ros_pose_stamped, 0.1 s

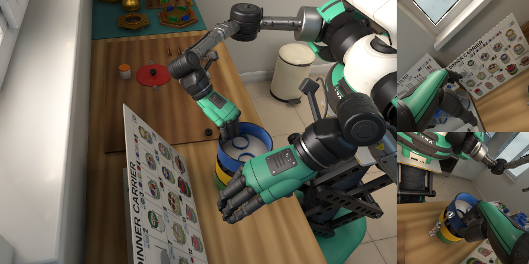R 470 43 161, -12 6 -99, -70 71 12, 0, tips 15 37 125, 21 51 126, 4 50 123, -13 49 121, -28 61 109. L 505 334 315, 0 0 -100, -100 0 0, 96, tips 15 12 123, 21 -106 124, 4 -106 125, -13 -107 122, -28 -104 102. Base. Camera 669 597 802, -14 -66 -74, -98 18 2
right_pose: {position: {x: 0.4702, y: 0.0429, z: 0.1611}, orientation: {x: 0.379, y: -0.923, z: -0.049, w: 0.043}}
right_gripper: {position: 0.0000}
right_thumb: {thumb_x: 0.0149, thumb_y: 0.0365, thumb_z: 0.1246}
right_index: {index_x: 0.0210, index_y: 0.0508, index_z: 0.1256}
right_middle: {middle_x: 0.0038, middle_y: 0.0503, middle_z: 0.1225}
right_ring: {ring_x: -0.0125, ring_y: 0.0495, ring_z: 0.1212}
right_little: {little_x: -0.0279, little_y: 0.0605, little_z: 0.1087}
left_pose: {position: {x: 0.5047, y: 0.3340, z: 0.3154}, orientation: {x: 0.707, y: -0.707, z: 0.000, w: 0.000}}
left_gripper: {position: 0.0960}
left_thumb: {thumb_x: 0.0151, thumb_y: 0.0120, thumb_z: 0.1231}
left_index: {index_x: 0.0211, index_y: -0.1057, index_z: 0.1242}
left_middle: {middle_x: 0.0040, middle_y: -0.1062, middle_z: 0.1253}
left_ring: {ring_x: -0.0125, ring_y: -0.1069, ring_z: 0.1215}
left_little: {little_x: -0.0281, little_y: -0.1044, little_z: 0.1022}
base: {forward: 0.0000, left: 0.0000, turn_left: 0.000}

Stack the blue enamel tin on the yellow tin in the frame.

right_pose: {position: {x: 0.4702, y: 0.0430, z: 0.1453}, orientation: {x: 0.379, y: -0.923, z: -0.054, w: 0.039}}
right_thumb: {thumb_x: 0.0150, thumb_y: 0.0602, thumb_z: 0.1147}
right_index: {index_x: 0.0205, index_y: 0.0446, index_z: 0.1226}
right_middle: {middle_x: 0.0038, middle_y: 0.0502, middle_z: 0.1224}
right_ring: {ring_x: -0.0117, ring_y: 0.0445, ring_z: 0.1189}
right_little: {little_x: -0.0278, little_y: 0.0608, little_z: 0.1086}
left_pose: {position: {x: 0.5048, y: 0.3339, z: 0.3153}, orientation: {x: 0.707, y: -0.707, z: 0.000, w: 0.000}}
